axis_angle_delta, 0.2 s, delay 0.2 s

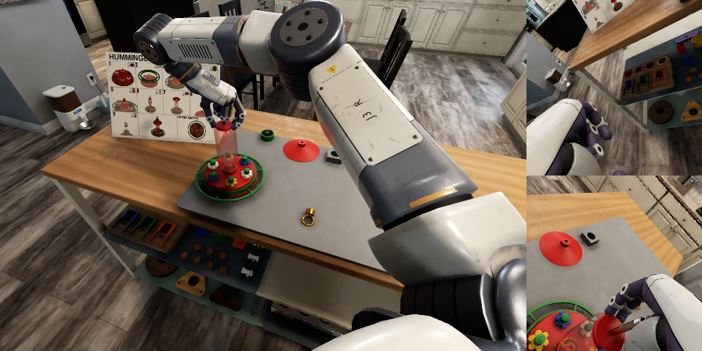R 632 -255 213, 1 0 -100, -56 -83 -1, 37, tips 15 21 124, 24 72 125, 6 73 125, -10 43 56, -22 42 51. L 450 341 76, 8 -4 -100, -90 42 -9, 23, tips 17 -20 106, 16 -73 108, 6 -44 74, -10 -40 66, -21 -39 59. Base. Head -33 44. Camera 119 -44 547, 61 -39 -69, -54 -84 0

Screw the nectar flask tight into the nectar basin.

right position: 0.0 -0.1 -0.3; rotation: 0.35 0.92 0.19 0.3; gripper: 4.8; thumb: 0.0 -0.6 0.0; index: 0.0 0.7 0.0; middle: 0.0 0.7 0.0; ring: 0.0 -0.1 0.2; little: 0.1 -0.1 0.1
left position: 0.0 0.0 0.0; gripper: 2.3; thumb: 0.0 0.0 0.0; index: 0.0 0.0 0.0; middle: 0.0 0.0 0.0; little: 0.0 0.0 0.0
base: 0.0 0.0 0.0
